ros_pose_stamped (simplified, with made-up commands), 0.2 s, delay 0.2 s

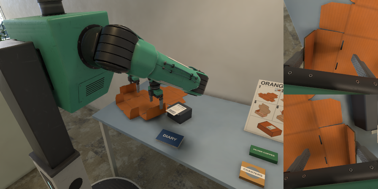R 557 -55 74, 0 0 -100, -40 -92 0, 110. L 676 230 69, -1 1 -100, -39 -92 -1, 110. Base. Camera -272 -607 712, 68 55 -49, 59 -80 -8
right_pose: {position: {x: 0.5565, y: -0.0548, z: 0.0744}, orientation: {x: 0.979, y: -0.204, z: 0.002, w: 0.002}}
right_gripper: {position: 0.1100}
left_pose: {position: {x: 0.6756, y: 0.2302, z: 0.0689}, orientation: {x: -0.980, y: 0.200, z: 0.005, w: 0.004}}
left_gripper: {position: 0.1100}
base: {forward: 0.0000, left: 0.0000, turn_left: 0.000}

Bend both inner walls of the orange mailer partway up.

right_pose: {position: {x: 0.5371, y: -0.0462, z: 0.0752}, orientation: {x: 0.979, y: -0.203, z: 0.003, w: 0.000}}
right_gripper: {position: 0.1097}
left_pose: {position: {x: 0.6557, y: 0.2381, z: 0.0703}, orientation: {x: -0.980, y: 0.201, z: 0.004, w: 0.003}}
left_gripper: {position: 0.1098}
